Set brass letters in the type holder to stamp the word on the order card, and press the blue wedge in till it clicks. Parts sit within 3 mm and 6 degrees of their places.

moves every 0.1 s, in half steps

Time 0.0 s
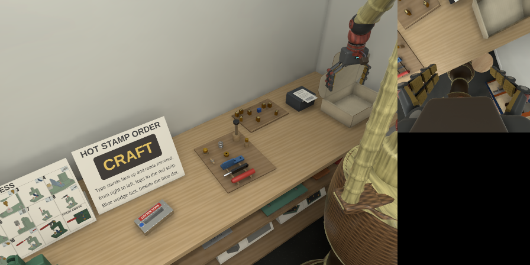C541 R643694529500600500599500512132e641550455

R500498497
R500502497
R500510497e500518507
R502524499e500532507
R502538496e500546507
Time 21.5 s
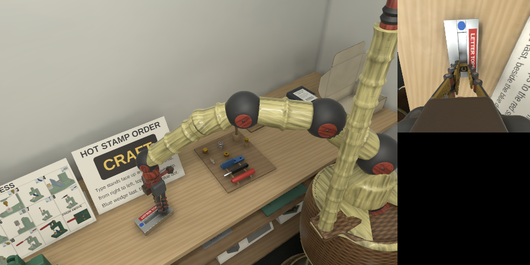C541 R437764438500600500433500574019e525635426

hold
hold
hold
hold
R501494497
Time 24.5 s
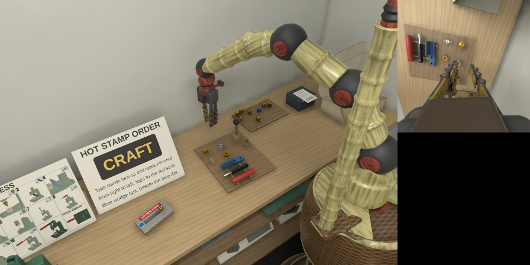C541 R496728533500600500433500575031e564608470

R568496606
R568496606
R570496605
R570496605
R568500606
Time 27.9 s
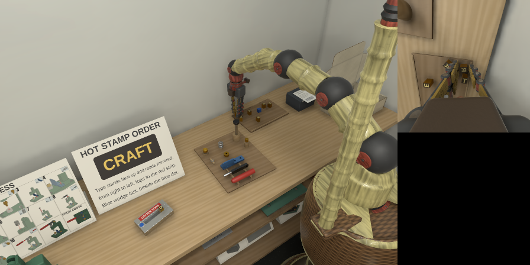C541 R532766591500600500435500576028e576649506

hold
R502496499500500500472
hold
hold
hold
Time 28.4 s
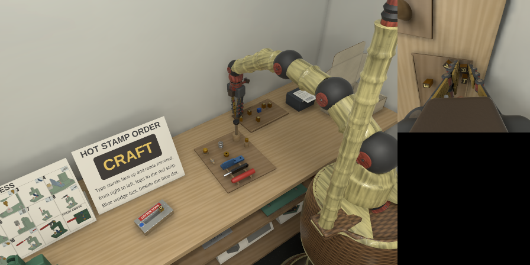C541 R532766591500600500435500576021e575649506

hold
R503496497
hold
hold
R504494498
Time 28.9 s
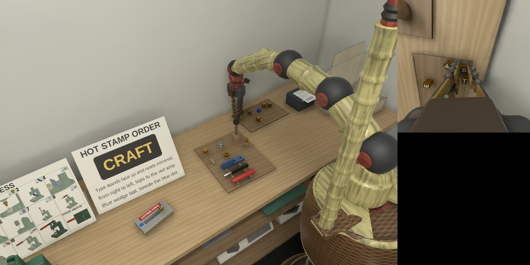C541 R532766591500600500435500576019e576649506

R504482498
R504466498
R503446497
R503438497
R502454499
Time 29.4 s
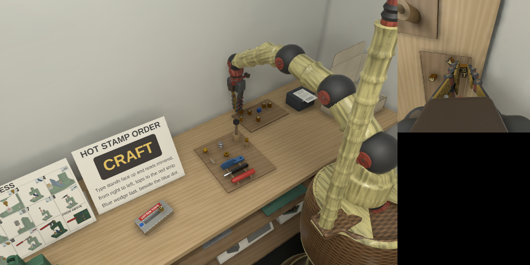C541 R532756591500600500435500576019e576643505

R502480499500500500500
hold
R502498499
R503492497
R500476489
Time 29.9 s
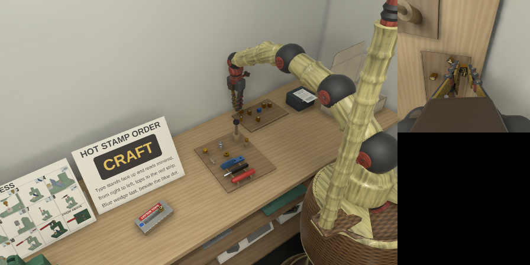C541 R531755591500600500435500576019e576642505

R495456483
R484428466
R473408451
R460402434501500502500
R453414420
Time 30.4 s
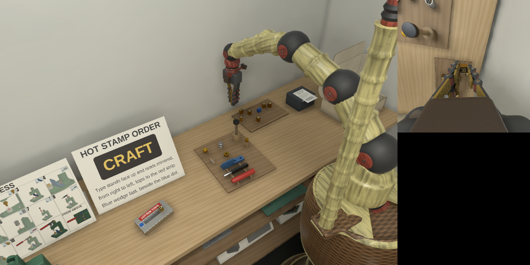C541 R524736579499600502435498576019e576626496

R444434408
R441452399498498501500
R436472394
R436486393500500500500
R437494390500500500500
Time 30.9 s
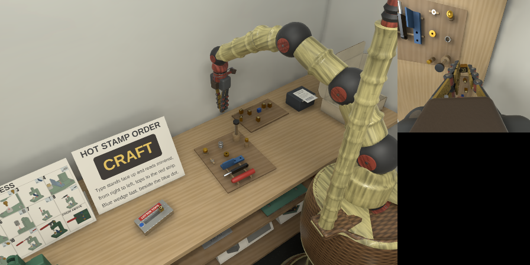C541 R508728553499600502435498576019e570612480

R435494391
R437496390499498503500
R436496393
R437496392501500502500
R436496393501500502500
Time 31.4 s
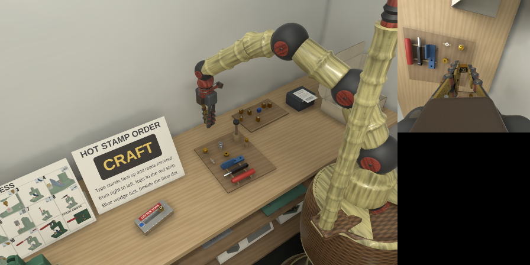C541 R491728525498600503434496575019e563606465

R435494391
R435494391499498503500
R437496392
R437496392501500502500
R436496393501500502500
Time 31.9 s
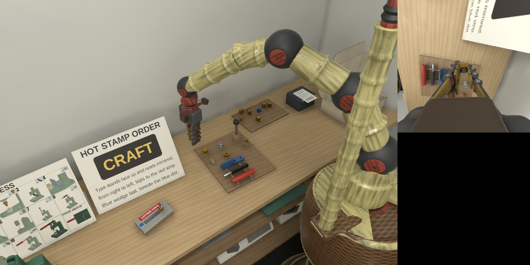C541 R473728497497600504434495575019e556604452

R435496391
R436496393499498503500
R436496393
R436496393502500504500
R436496393
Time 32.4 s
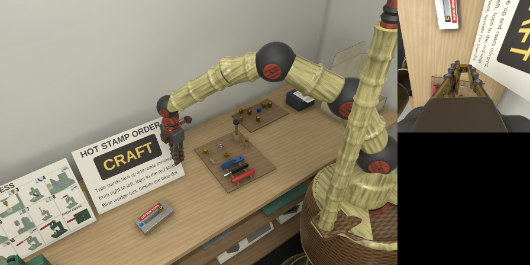C541 R456728469496600505433493574019e547606438

R437496392
R436498393499498503500
R438512394
R441530399501500502500
R449558413501500502500
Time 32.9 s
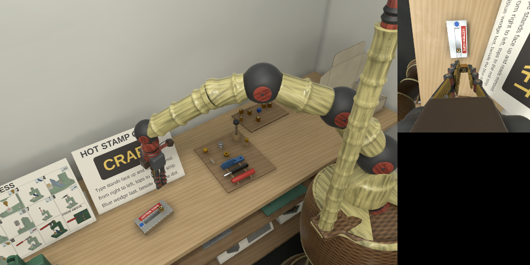C541 R439732442496600506433493574019e537614426

R460580430
R477596455
R491592478500500504500
R500568494
R503538501
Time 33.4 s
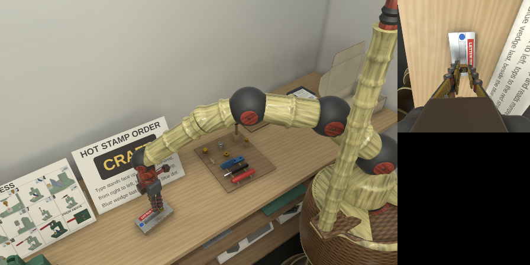C541 R434754433495600506433492574019e528628421

R503514503
hold
R504500500
hold
hold
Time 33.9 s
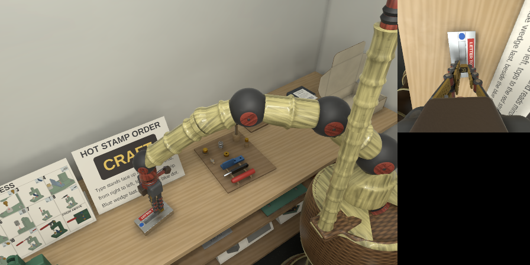C541 R434756434494600506433492574019e527630421

hold
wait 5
R502504499
R501514497
R503520497
R504516498
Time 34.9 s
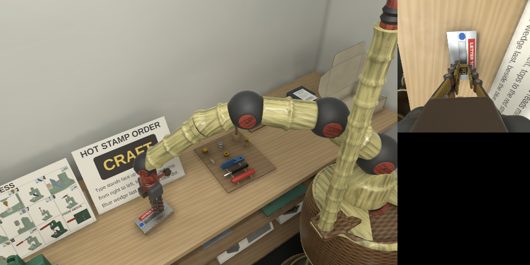C541 R434760434495600506433492574019e526632421

R504512498
R504510500
R503510501497500497500
R501508502493500494500
R502506504493500494500
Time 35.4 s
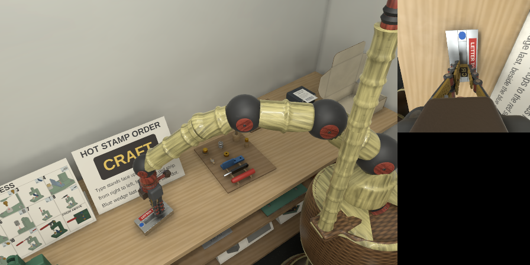C541 R434763434497600503433496574019e525636422

R506502504
R506498504497500499500
R505494502497500497500
R505494502
R505494502499500498500
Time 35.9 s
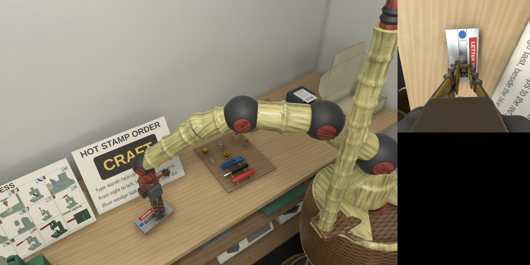C541 R434764435499600500433500574019e524638424

hold
hold
R505496502502500499512
hold
hold
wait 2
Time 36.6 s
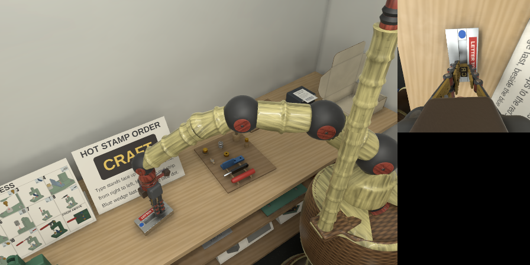C541 R434764435500600500433500574022e524638424

R504496498500500500500
hold
hold
R504486498
R504468500
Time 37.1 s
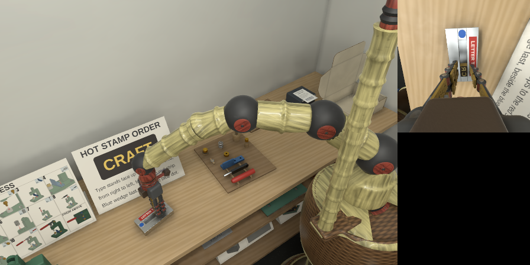C541 R434763435500600500433500574031e524637424

R503436503500502500500
R506404508500504500500
R511382521500506500500
R522380538500510500500
R530396561499514498500
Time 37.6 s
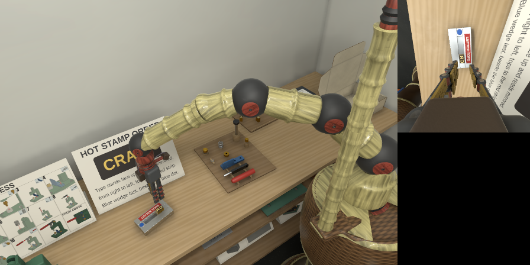C541 R436741440499600500436499577031e531623426

R539418583499516498500
R546446600499518498500
R552468608502518499500
R556486613502518499500
R556492613502518499500
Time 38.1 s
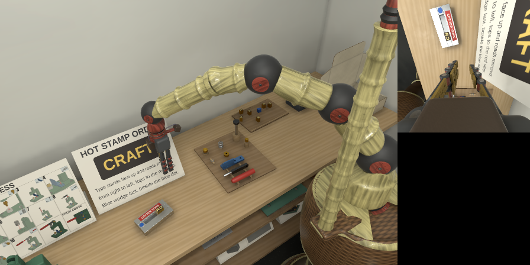C541 R448729465499600500449500586031e540613438

R556494613500518500500
R560496612499516498500
R563498610501516497500
R565496609502518499500
R567496609503518501500
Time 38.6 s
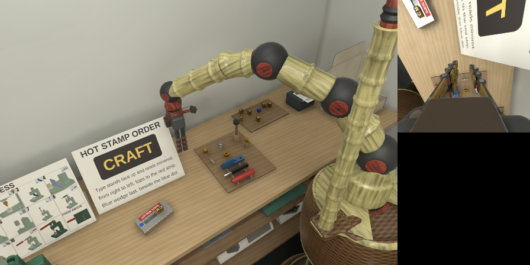C541 R462729495500600499463501593031e547612452

R569494608502518499500
R572496604502518499500
R574496604502518499500
R577496600502518499500
R578496599500518500500
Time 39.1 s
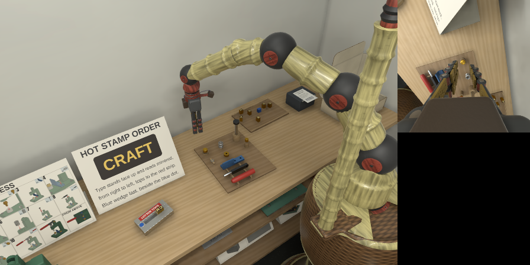C541 R480728523500600500478500598031e556611465

R581496596500518500500
R585496595502518499500
R587496594502518499500
R590496590502518499500
R593496587502518499500
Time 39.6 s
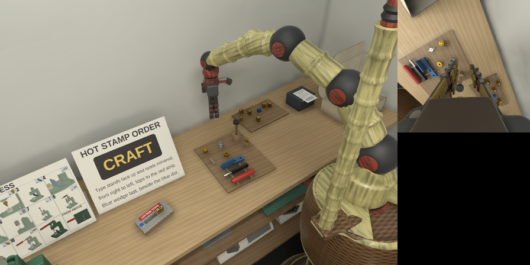C541 R502728548500600499494501600031e566613477

R594496584502516499500
R594500584502516499500
R595506586502518499500
R589524582502518499500
R584546576500518500500
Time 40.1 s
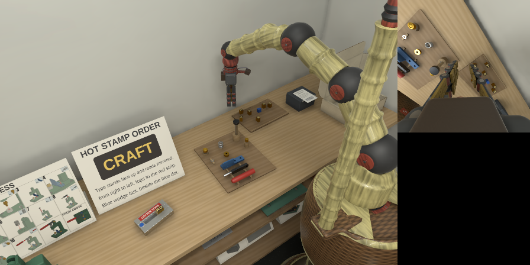C541 R525731570500600500510500600031e577616489

R569574560500514500500
R550596542502510499500
R529598523502506499500
R514582507502504499500
R505554502
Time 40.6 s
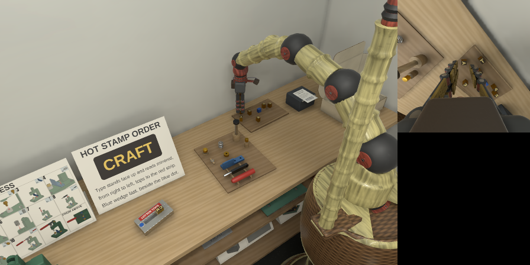C541 R536753581500600499518501598031e579631500

R503528497
R504508498
hold
hold
hold
hold
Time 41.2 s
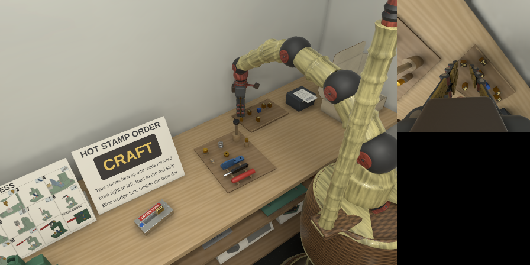C541 R537757581500600500519500598031e579634500

R501496497
R500496496
hold
R501496497
hold
hold
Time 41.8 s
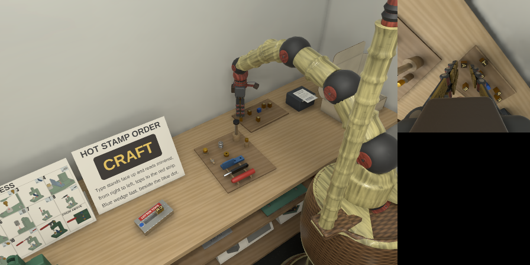C541 R536757581500600500519500598031e579634500

R502510499
R501524497
R503532497
R502528499
R504520498
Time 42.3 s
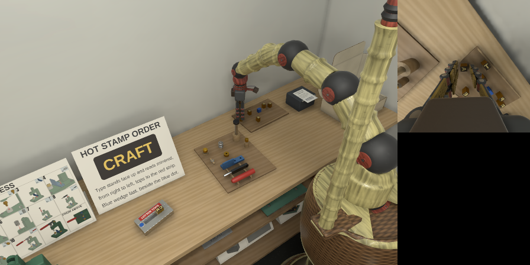C541 R536764581500600500519500598031e578638502

R503512497
R503504497
hold
R502496499501500502469
hold
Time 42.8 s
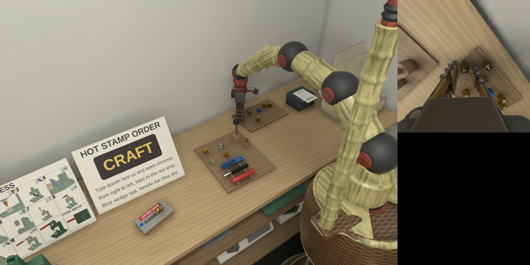C541 R536766581500600500519500598031e578639502

R504496498
hold
hold
hold
hold
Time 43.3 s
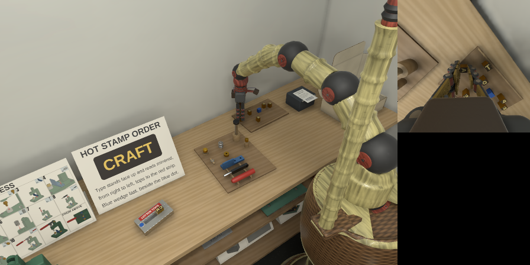C541 R536766581500600500519500598019e578639502

hold
hold
hold
R502494499
R502482499
